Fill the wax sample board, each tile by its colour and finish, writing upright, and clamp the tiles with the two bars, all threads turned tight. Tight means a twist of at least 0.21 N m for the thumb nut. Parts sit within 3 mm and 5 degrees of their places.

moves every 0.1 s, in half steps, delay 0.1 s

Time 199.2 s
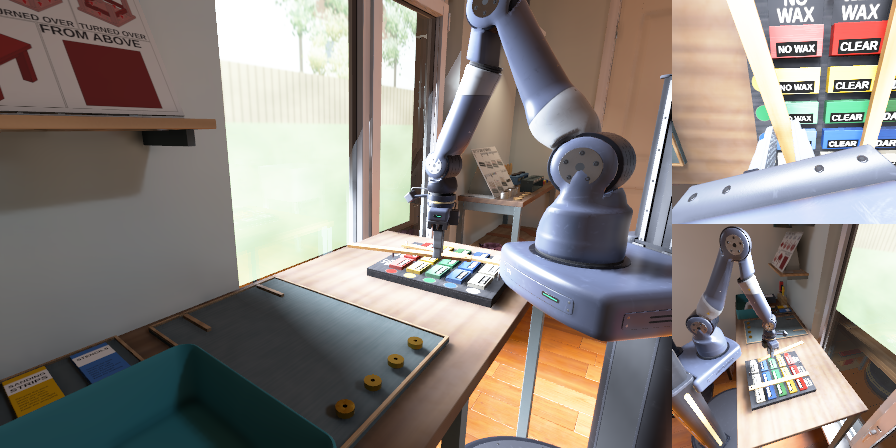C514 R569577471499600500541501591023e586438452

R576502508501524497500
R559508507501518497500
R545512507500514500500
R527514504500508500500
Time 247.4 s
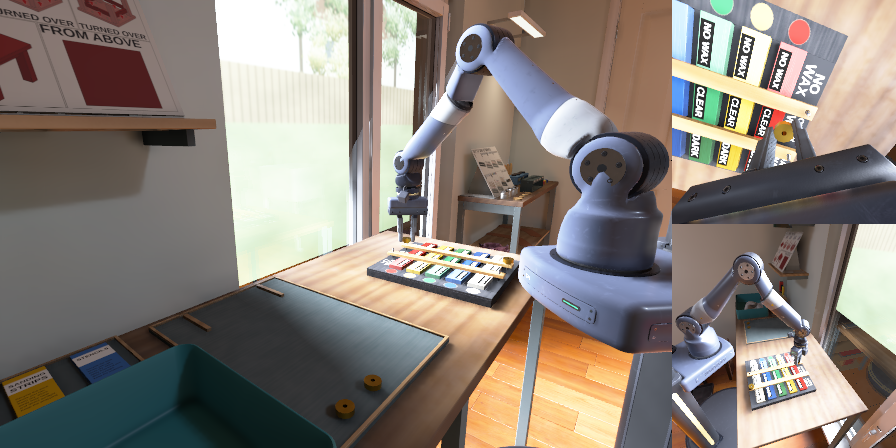C514 R554579511500600499400500499025e584457464

R514500558500472500500
R510500541500480500500
R506502527500488500500
R503504515502494499500
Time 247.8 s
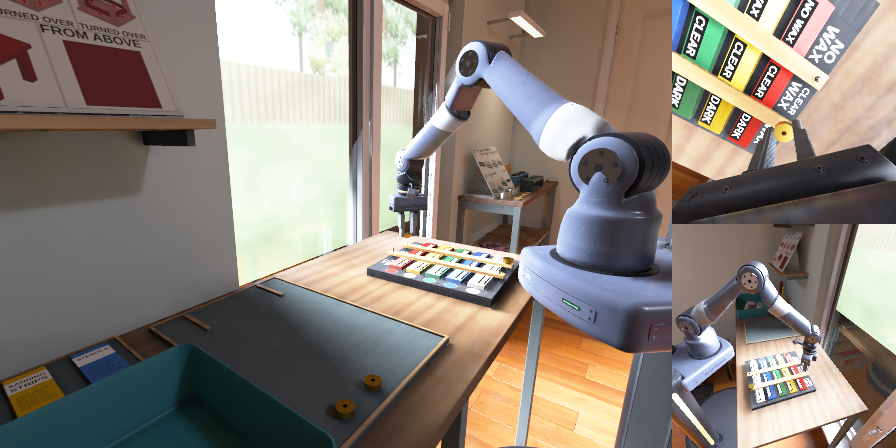C514 R557579525500600499402500478025e587462471

R500508504
R500508500501498502500
R502506499
R501502497
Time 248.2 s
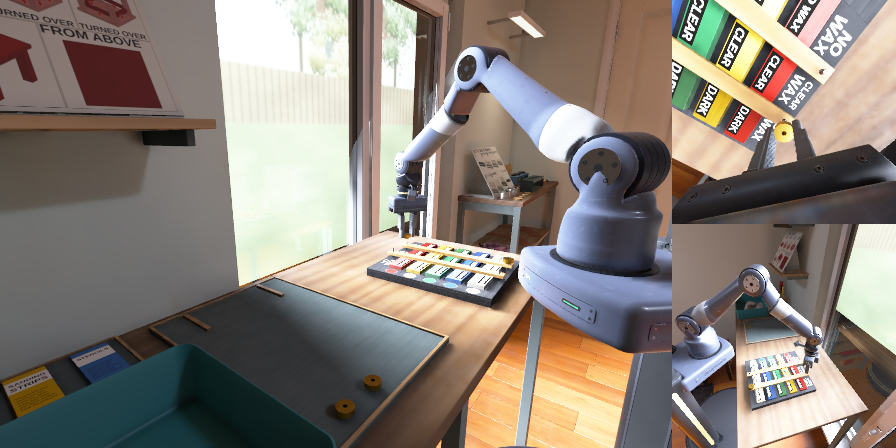C514 R557581527500600500403500475025e587464472

R501500497
hold
hold
hold
hold
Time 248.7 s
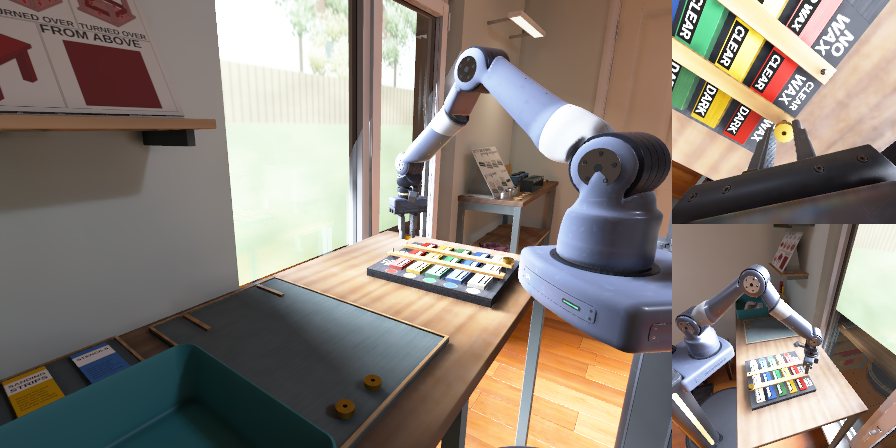C514 R557581527500600500403500475025e587465472

R500498496
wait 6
R501500497
R501504497
R501504497
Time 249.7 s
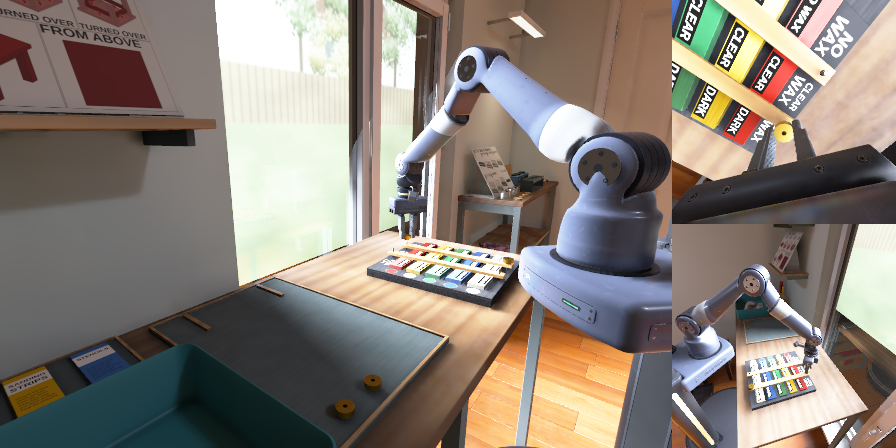C514 R557582526500600500403500475025e586465472

R501502497
R501502497
R501504497
R500504500
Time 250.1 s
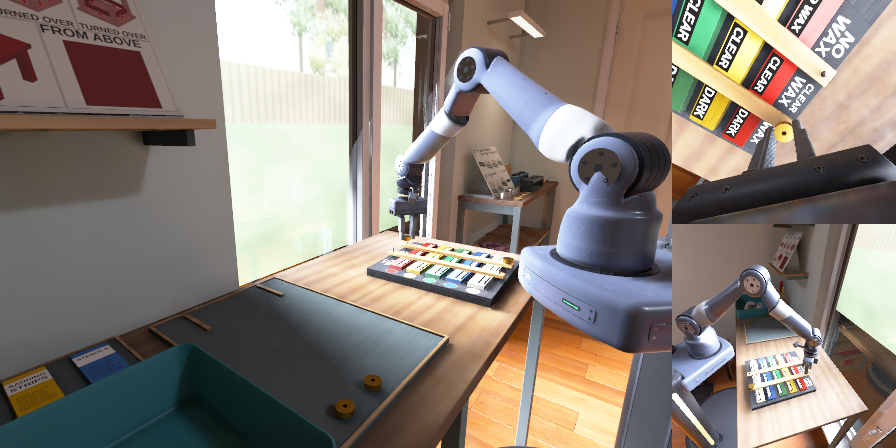C514 R557583526500600500403500475025e586465472

R500504500
hold
hold
hold
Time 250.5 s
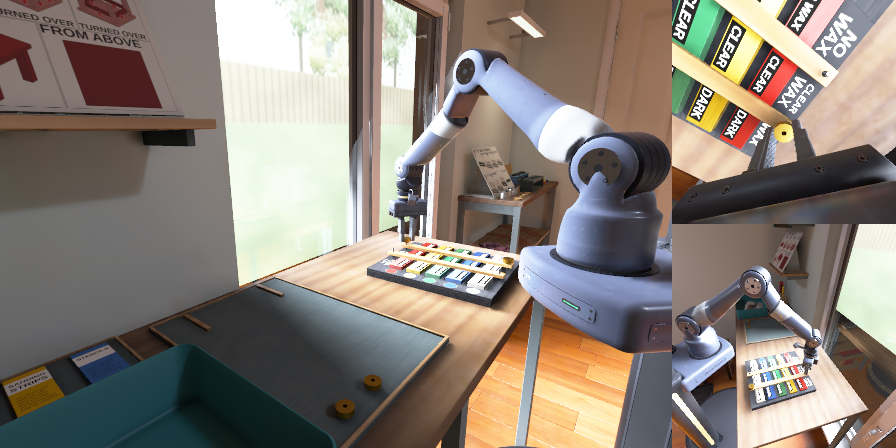C514 R557584526500600500403500475025e586466473

R501502497
R501504497
R502504499
R500502500
R502502499
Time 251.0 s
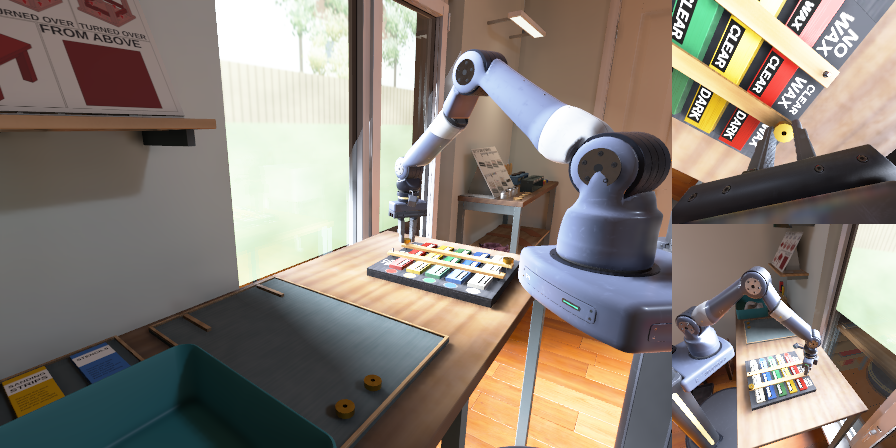C514 R557585526500600500403500475026e586466473

R502502499500508500500
R499502498500548500500
R499502498500590500500
R499502498500610500500
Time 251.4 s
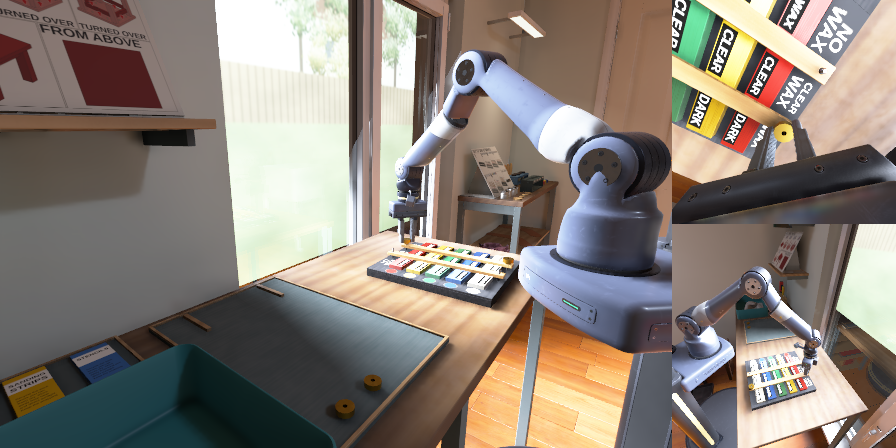C514 R557585526500600500401500490025e586466473

R500502500500614500500
R500502500500616500500
R500502500500616500500
R500502500500614500500
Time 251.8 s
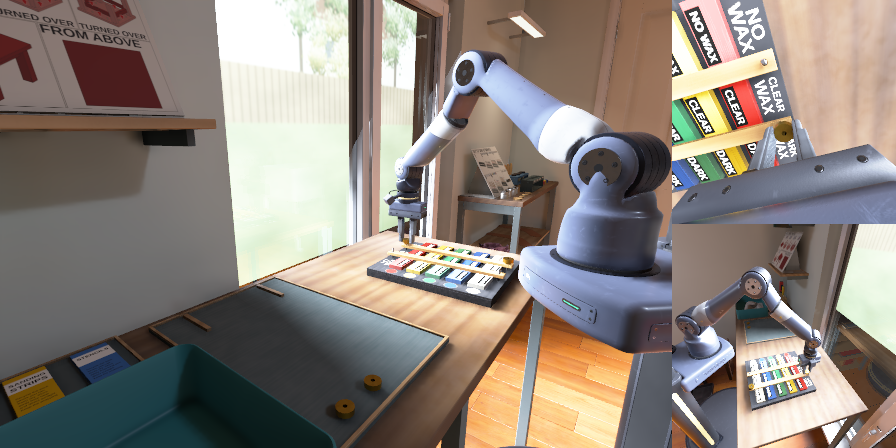C514 R556585526500600500426500567025e586466473

R500502500500616500500
R500502500500616500500
R500502500500614500500
R500502500500616500500
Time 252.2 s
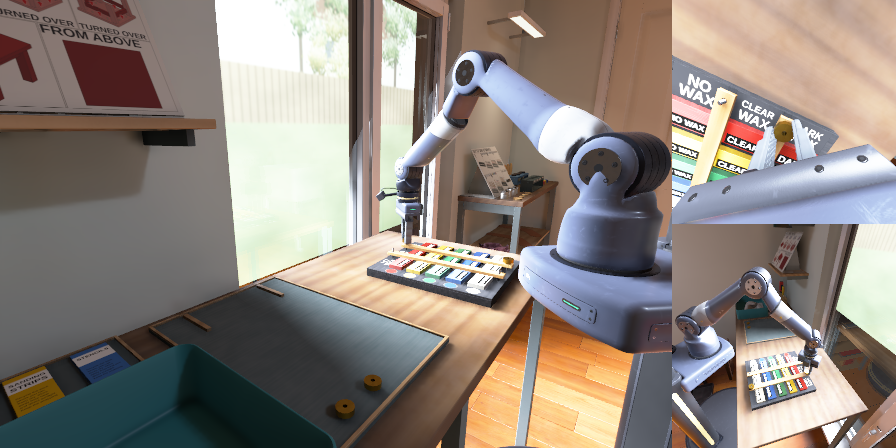C514 R556585526500600500501500600025e586467473

R500502500500618500500
R500502500500616500500
R502502499500614500500
R502500499500618500500
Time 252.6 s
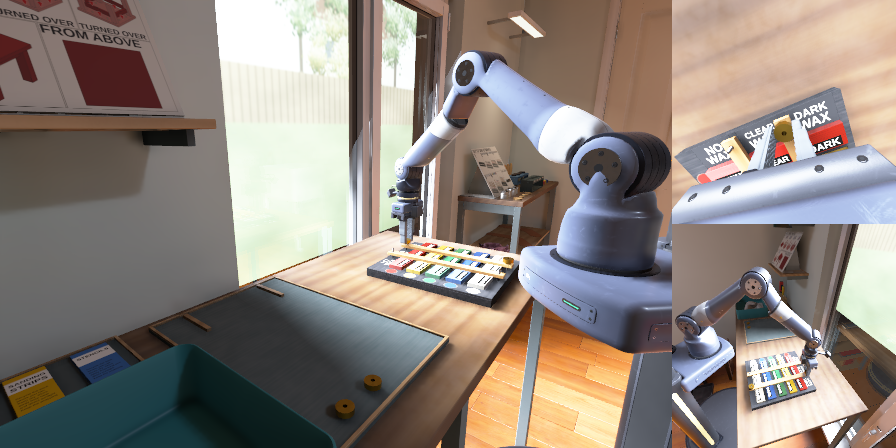C514 R556585526500600500577500564025e586467473

R502500499500616500500
R502500499500614500500
R502500499500614500500
R502500499500614500500
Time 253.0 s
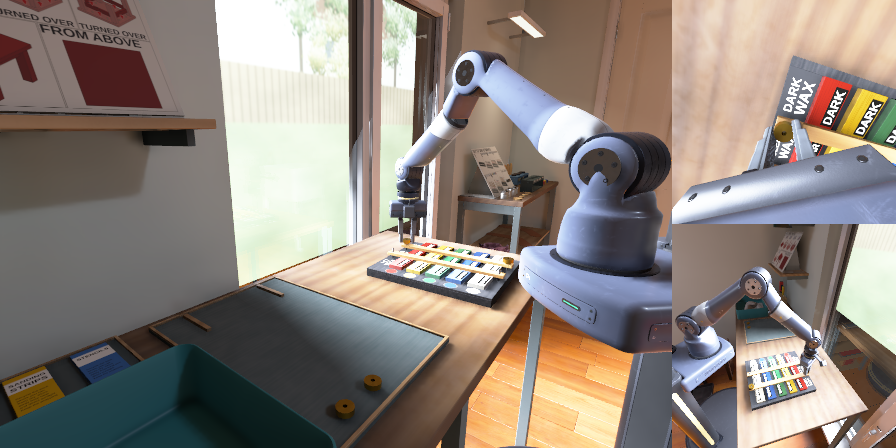C514 R557585526500600500598500482025e586467473

R502500499500614500500
R502500499500614500500
R502500499500612500500
R502500499500614500500
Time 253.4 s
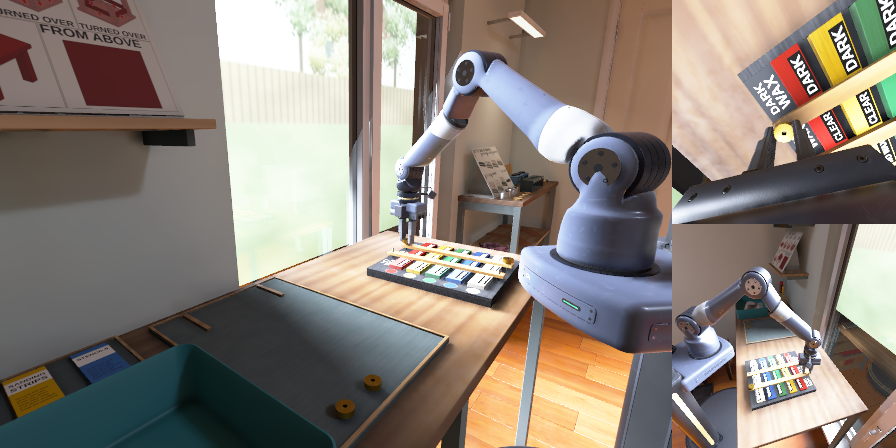C514 R557585526500600500551500414025e586467473

R501500497500614500500
R501500497500614500500
R501500497500608500500
R501500497500590500500
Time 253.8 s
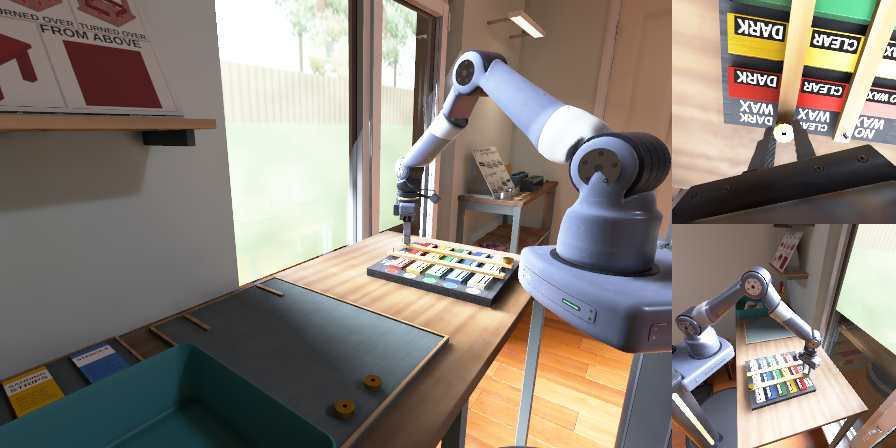C514 R557585526500600500468500405025e586466473

R502500499500566500510
R502500499500536500508
hold
hold
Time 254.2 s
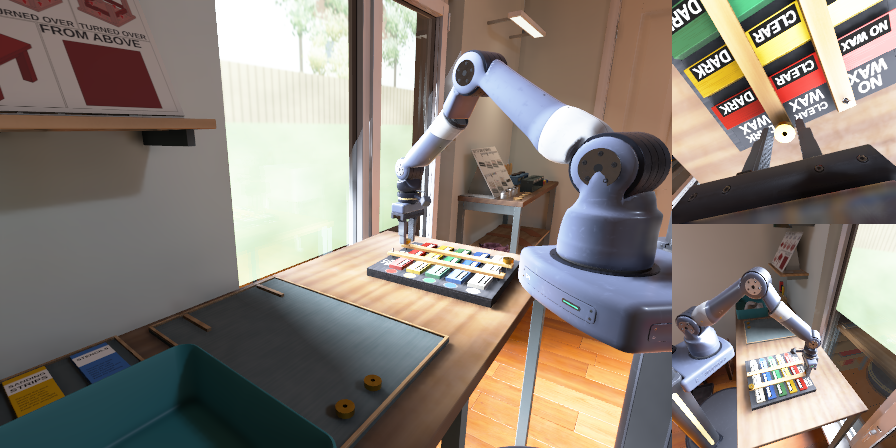C514 R557585526500600500426500433035e586467473

hold
hold
R499498498500452500500
R499498498500402500500
R499498498500384500500
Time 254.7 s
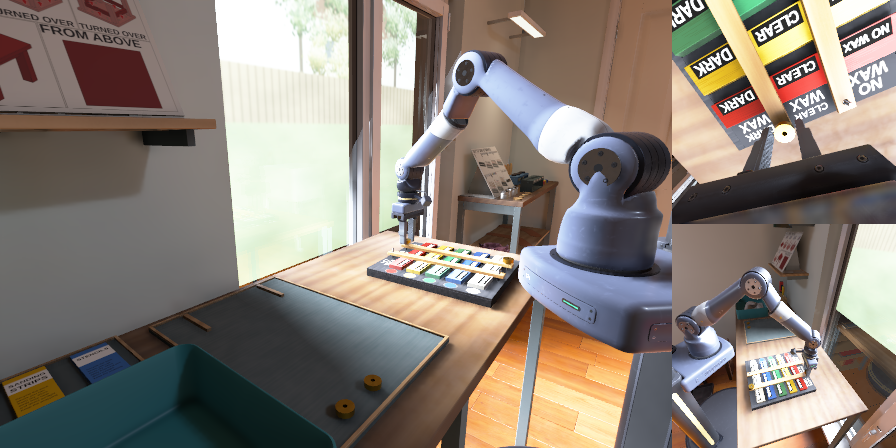C514 R557585526500600500435500424033e586467473

R500498500500386500500
R500498500500382500500
R502500499500384500500
R502500499500384500500
